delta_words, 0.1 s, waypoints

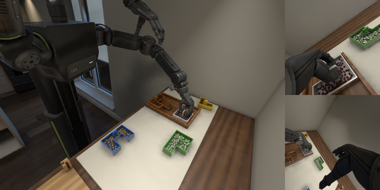R 22 82 501, 0 100 0, 95 0 -32, 81, tips 13 -10 103, 18 89 104, 3 90 105, -11 90 102, -24 88 86. L 255 472 561, -15 98 -12, -77 -4 63, 22, tips 12 -22 104, 20 -57 105, 5 -57 105, -8 -33 53, -17 -31 49. Base. Camera 534, 2 54 84, 100 -4 0

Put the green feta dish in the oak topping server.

R right 0 tipaway 0 L left 1 up 13 near 2 tipaway 0 open 3t500502500i500501500m500499500r500500501l500498501 B500500500
